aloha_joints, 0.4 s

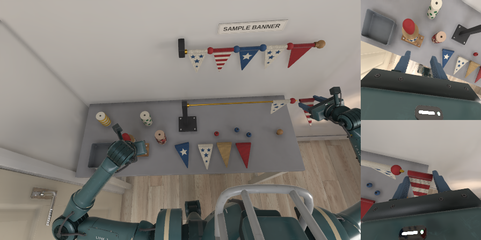R joints 42 66 -22 105 -114 69 -3, 558 -386 219, 73 13 -68, 36 -91 21, 59. L joints 49 82 -20 130 -92 104 53, 364 363 243, 35 7 -94, 19 -98 0, 52. Torso joints 404. Base. Camera 136 146 990, 42 4 -91, -2 -100 -5
[0.862, 1.435, -0.346, 2.265, -1.607, 1.817, 0.922, 0.47, 0.735, 1.157, -0.385, 1.828, -1.991, 1.210, -0.047, 0.53, 0.404, 0.000, 0.000, 0.000]

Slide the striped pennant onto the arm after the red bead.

[0.861, 1.435, -0.346, 2.265, -1.607, 1.817, 0.922, 0.47, 0.747, 1.140, -0.398, 1.850, -2.016, 1.224, -0.016, 0.50, 0.404, 0.000, 0.000, 0.000]
